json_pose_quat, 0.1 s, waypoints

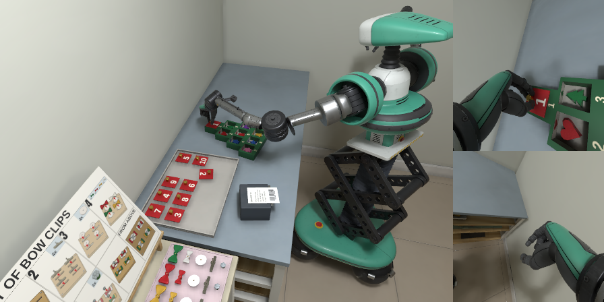R 363 -386 304, 0 0 -100, 100 -1 0, 10, tips 15 29 124, 15 65 126, 6 44 74, -10 40 66, -22 39 59. L 627 475 51, 3 1 -100, -94 34 -2, 9, tips 14 -36 124, 24 -58 125, 6 -60 125, -10 -42 60, -21 -40 54. Base. Camera -447 1177 928, 61 -46 -64, -60 -80 0
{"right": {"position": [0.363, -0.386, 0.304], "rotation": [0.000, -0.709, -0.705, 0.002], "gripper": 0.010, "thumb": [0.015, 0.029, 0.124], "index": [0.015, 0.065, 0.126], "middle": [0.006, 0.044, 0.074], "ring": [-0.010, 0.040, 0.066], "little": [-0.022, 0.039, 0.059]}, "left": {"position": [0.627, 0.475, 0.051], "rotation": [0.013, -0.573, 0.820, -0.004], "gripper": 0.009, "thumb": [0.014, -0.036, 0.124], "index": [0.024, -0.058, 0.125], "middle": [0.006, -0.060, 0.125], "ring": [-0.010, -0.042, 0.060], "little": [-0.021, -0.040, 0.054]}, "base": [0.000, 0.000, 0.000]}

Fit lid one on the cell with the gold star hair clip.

{"right": {"position": [0.364, -0.385, 0.305], "rotation": [0.004, -0.708, -0.706, -0.003], "little": [-0.021, 0.040, 0.059]}, "left": {"position": [0.629, 0.475, 0.056], "rotation": [0.014, -0.569, 0.822, -0.006], "gripper": 0.000, "thumb": [0.015, -0.039, 0.123], "index": [0.024, -0.057, 0.125], "middle": [0.006, -0.057, 0.124]}, "base": [0.000, 0.000, -0.001]}
